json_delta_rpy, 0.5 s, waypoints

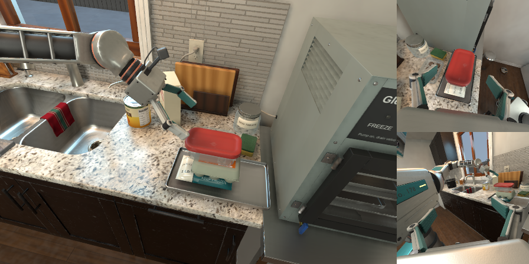R 357 -118 296, -12 99 -7, 99 12 1, 144. L 625 479 243, 59 -48 -65, -65 -76 -3, 133. Camera 365 87 601, 46 61 -65, 83 -55 7

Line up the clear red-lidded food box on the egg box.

{"right": {"position": {"x": 0.7, "y": -0.2, "z": -0.5}, "rotation": {"roll": 0.0, "pitch": 0.1, "yaw": 0.1}}, "left": {"position": {"x": 33.7, "y": -15.3, "z": -39.8}, "rotation": {"roll": 1.5, "pitch": 4.3, "yaw": -4.1}, "grip": 0.90}}
